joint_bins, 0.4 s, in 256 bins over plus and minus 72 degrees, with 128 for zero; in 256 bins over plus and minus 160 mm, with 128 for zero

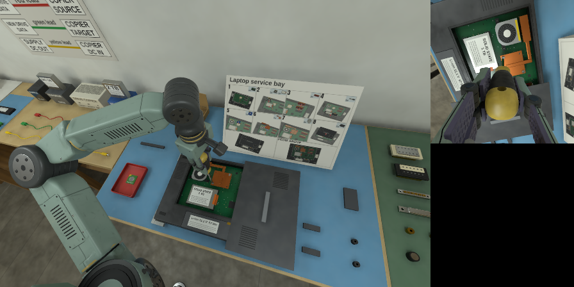R joints -58 116 60 116 53 102 36, 572 -61 1062, 0 0 -100, 97 -25 0, 31. Torso joints 618. Base. Camera 342 -226 1562, 50 25 -83, 28 -95 -12

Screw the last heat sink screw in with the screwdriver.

128 129 128 128 128 128 40 1 128 128 128 128
